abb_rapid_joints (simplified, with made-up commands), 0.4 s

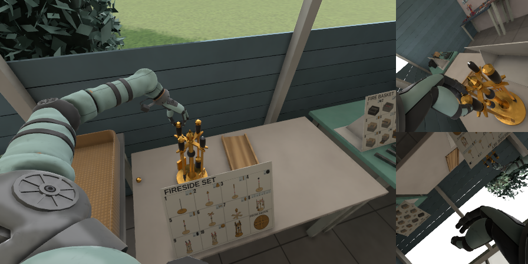R joints -15 65 4 109 -23 13 -12, 460 -437 438, 97 -26 -2, 26 96 -5, 16, tips 13 25 105, 20 54 105, 6 53 105. L joints 41 70 -43 70 132 -73 -42, 497 412 335, 0 1 -100, -53 84 1, 16, tips 13 -26 104, 20 -56 105, 5 -54 104. Torso joints 411. Base. Head 32 44. Camera 64 44 831, 61 38 -69, 53 -85 0
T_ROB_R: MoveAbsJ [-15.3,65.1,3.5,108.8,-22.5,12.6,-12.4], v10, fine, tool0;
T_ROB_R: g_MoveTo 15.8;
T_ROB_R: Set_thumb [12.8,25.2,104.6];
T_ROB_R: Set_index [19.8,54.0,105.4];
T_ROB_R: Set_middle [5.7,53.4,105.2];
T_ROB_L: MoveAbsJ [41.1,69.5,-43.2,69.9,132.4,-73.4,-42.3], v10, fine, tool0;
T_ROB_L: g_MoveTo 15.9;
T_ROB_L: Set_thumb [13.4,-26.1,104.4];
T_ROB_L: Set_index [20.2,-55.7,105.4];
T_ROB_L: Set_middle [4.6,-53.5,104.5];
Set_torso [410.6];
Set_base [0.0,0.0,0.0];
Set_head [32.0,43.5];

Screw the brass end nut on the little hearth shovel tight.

T_ROB_R: MoveAbsJ [-15.4,65.0,3.6,108.9,-22.6,12.6,-12.5], v10, fine, tool0;
T_ROB_R: g_MoveTo 15.7;
T_ROB_R: Set_thumb [12.5,25.2,104.8];
T_ROB_R: Set_middle [5.6,53.7,105.2];
T_ROB_L: MoveAbsJ [52.7,57.1,-44.2,45.0,146.3,-110.5,-64.6], v300, fine, tool0;
T_ROB_L: g_MoveTo 16.3;
T_ROB_L: Set_thumb [13.4,-25.0,104.4];
T_ROB_L: Set_index [20.2,-56.7,105.4];
T_ROB_L: Set_middle [4.6,-54.6,104.6];
Set_head [31.9,43.5];
